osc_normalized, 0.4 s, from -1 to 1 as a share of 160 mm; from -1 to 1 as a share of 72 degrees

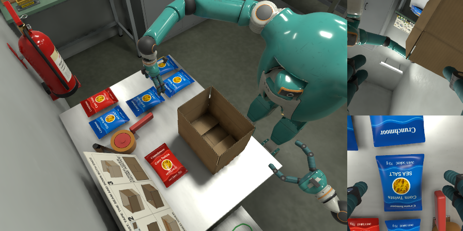R 519 -391 124, 0 0 -100, -1 100 0, 106, tips 0 -62 146, 12 61 147, -12 61 147. L 331 217 179, 2 -100 2, 90 1 -44, 106, tips 0 62 145, 12 -61 147, -12 -61 147. Base. Camera 807 260 987, -26 -45 -86, -82 57 -4

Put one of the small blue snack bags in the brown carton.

[0.000, 0.000, 0.000, 0.000, 0.000, 0.000, -0.69, 0.000, 0.000, 0.000, 0.000, 0.000, 0.000, 0.000, 0.000, 0.000, 0.000, 0.000, 0.000, 0.000, 0.000, 0.000, -0.69, 0.000, 0.000, 0.000, 0.000, 0.000, 0.000, 0.000, 0.000, 0.000, 0.096, -0.042, 0.000]
